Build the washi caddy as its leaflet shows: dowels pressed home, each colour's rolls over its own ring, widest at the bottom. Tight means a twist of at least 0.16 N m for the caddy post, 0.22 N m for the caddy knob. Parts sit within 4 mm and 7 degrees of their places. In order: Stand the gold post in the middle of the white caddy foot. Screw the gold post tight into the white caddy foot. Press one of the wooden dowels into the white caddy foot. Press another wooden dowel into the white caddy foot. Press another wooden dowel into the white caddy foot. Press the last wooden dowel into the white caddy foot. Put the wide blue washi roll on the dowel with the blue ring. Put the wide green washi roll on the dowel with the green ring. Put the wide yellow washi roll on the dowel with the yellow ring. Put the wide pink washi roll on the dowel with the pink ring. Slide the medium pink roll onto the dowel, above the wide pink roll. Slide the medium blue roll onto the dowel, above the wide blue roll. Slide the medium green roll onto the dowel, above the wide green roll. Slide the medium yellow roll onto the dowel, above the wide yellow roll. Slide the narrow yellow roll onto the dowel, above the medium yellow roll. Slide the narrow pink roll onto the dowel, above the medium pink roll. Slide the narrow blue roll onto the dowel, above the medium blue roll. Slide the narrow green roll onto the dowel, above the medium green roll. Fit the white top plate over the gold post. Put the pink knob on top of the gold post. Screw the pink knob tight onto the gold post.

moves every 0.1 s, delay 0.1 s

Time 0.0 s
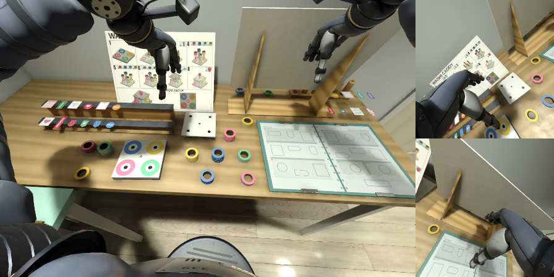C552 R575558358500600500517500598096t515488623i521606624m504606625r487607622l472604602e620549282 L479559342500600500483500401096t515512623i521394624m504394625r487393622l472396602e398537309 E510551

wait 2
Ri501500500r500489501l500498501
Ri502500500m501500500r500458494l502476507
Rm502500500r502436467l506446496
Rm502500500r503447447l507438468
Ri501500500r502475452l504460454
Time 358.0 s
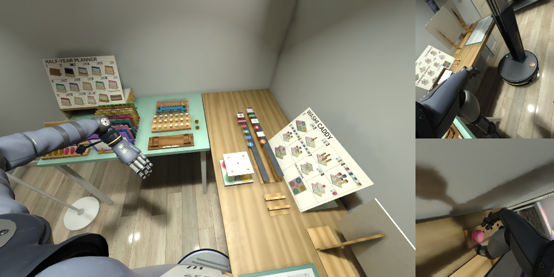C550 R660686212483598491572506431044t515517624i524576625m507577625r490540566l478539560e641561212 L422658339500600500417500556096t515534608i521373610m504372611r488372607l470377586e382573291 E512550

R499508498t500504500r500500499l500500499e500507506
Rt500499500i500499500r500500501l500500501e500502503
Rl500501500
Rl501500500
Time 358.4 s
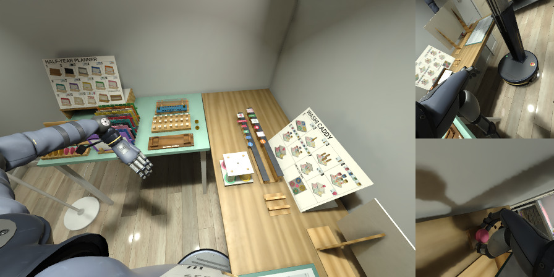C550 R660690212484598491572505431038t515521624i524574625m506574625r490540566l479539559e641564215 L422658339500600500417500556096t515534608i521373610m504372611r488372607l470377586e382573291 E512550

Rt500504500i500496500m501496500
Ri500495500m501495500
Rt500505500i500495500m500495500
Rt500504500i500495500m500495500
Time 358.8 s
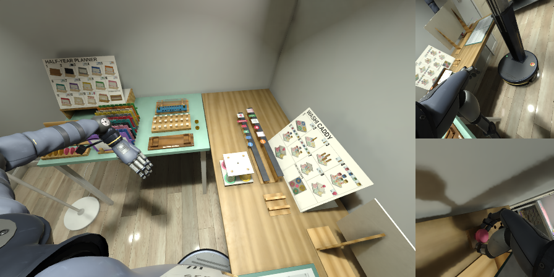C550 R660690211484598491572505431032t515523624i524570625m507570625r490540567l479539560e641564214 L422658339500600500417500556096t515534608i521373610m504372611r488372607l470377586e382573291 E512550

Rt500499500i500495500m500495500
Ri500499500m500495500
Rt500504499i499498499m500499499
Rt501513498i499496499m500498499r500500498l500500499
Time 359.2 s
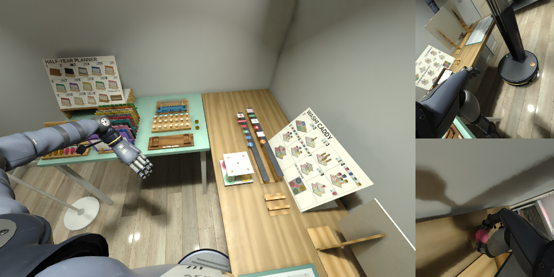C550 R660690211484598491572505431030t515522625i524567626m506565626r490540567l479539560e641564214 L422658339500600500417500556096t515534608i521373610m504372611r488372607l470377586e382573291 E512550

Rt501519496i499493499m500495498r500500497l500500497
Rt501514497i499494499m500495498
Ri499492498m499494498r500500497
Rr500500497l501501497
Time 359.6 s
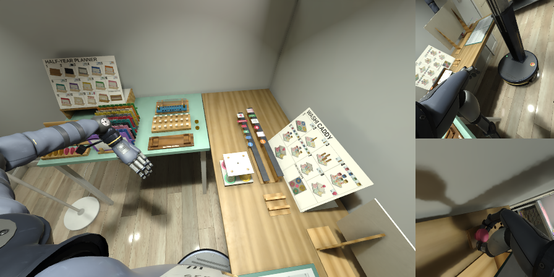C550 R660690211484598491572505431027t515526624i524568626m507566626r490540564l479539557e641564214 L422658339500600500417500556096t515534608i521373610m504372611r488372607l470377586e382573291 E512550

hold
Rt501513497r500500497
Rm500494498r500500497l500500498
Rt501514497l500500498
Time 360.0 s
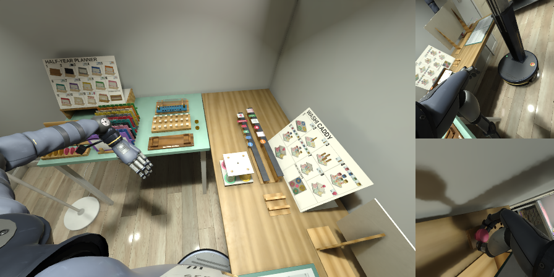C550 R660690211484598491572505431027t515525624i524567626m506566625r490540560l479540554e641564214 L422658339500600500417500556096t515534608i521373610m504372611r488372607l470377586e382573291 E512550

Rr500501497l500500498
R500494500i499492498l500501498
R500483500500499501500t501515496m500493497
R500474503501497502500r499501499
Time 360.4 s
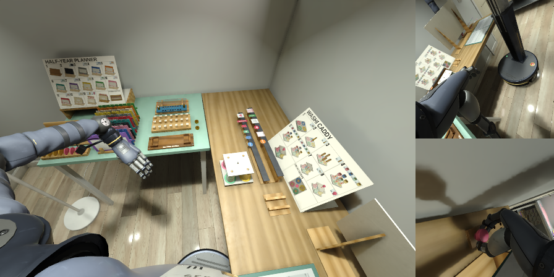C550 R660688211484598491572505431026t515525624i524567626m506566625r491541557l479541552e640564214 L422658339500600500417500556096t515534608i521373610m504372611r488372607l470377586e382573291 E512550

R498470506502495502500t501516496i499491498l500501499
R494468516502492503500r499501499
R491466529503489505500t501517495r500502499 L500500500
R489467542503488505500
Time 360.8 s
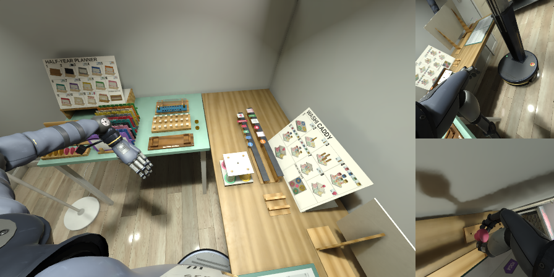C550 R658674217481598492578510438026t515525624i524567626m506566625r490542556l478542551e640554204 L422658339500600500417500556096t515534608i521373610m504372611r488372607l470377586e382573291 E512550

R488471551502491504500t502517495i499490497m500492497
R488476557501494502500
R488479560501496501500
R488481561500497501500
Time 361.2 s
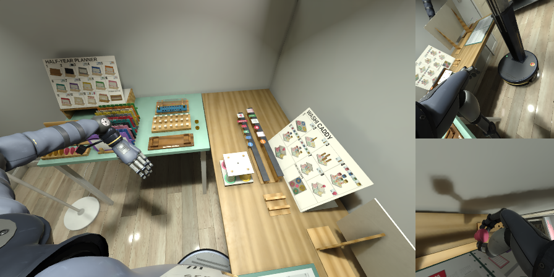C550 R652661243477597492585515449026t515525624i524567625m506566625r490543556l478542551e639552204 L422658339500600500417500556096t515534608i521373610m504372611r488372607l470377586e382573291 E512550

R488482560
R487481559
R486479559
R485478558e502512539
